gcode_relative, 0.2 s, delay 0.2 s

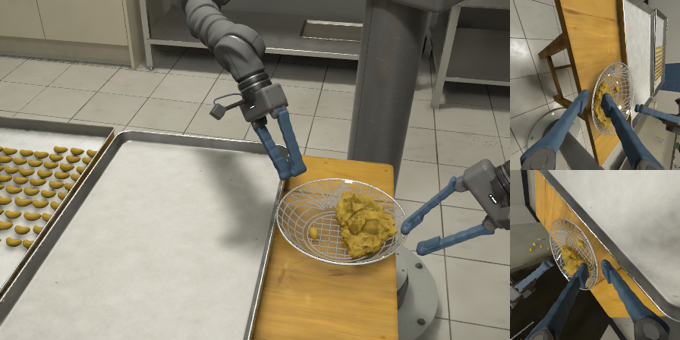R 486 100 77, 9 64 -76, -10 -75 -65, 27. L 484 375 78, 42 -56 -71, 10 -75 65, 27. Camera 1168 659 708, -59 -56 -58, -69 72 0

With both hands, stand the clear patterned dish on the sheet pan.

T1 G91 G1 X0.6 Y9.5 Z-11.4
T2 G91 G1 X1.0 Y-10.0 Z-10.9
